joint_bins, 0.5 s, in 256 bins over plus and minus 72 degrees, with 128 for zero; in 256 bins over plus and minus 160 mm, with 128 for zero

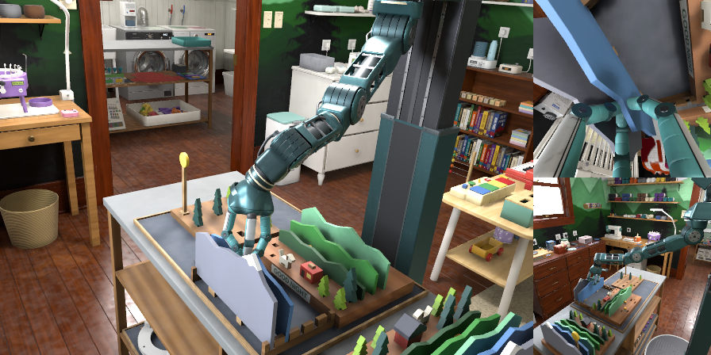R joints -23 59 29 -35 -69 -83, 696 220 130, 23 24 -94, -52 85 9, 3, tips 0 -7 148, 14 8 152, -6 3 148. Torso joints 691. Base. Camera 1149 875 645, -56 -74 -39, -81 58 6

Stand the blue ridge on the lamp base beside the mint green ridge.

128 124 147 131 116 119 46 129 128 128 128 128 127 129 129 128 128 128 128 128
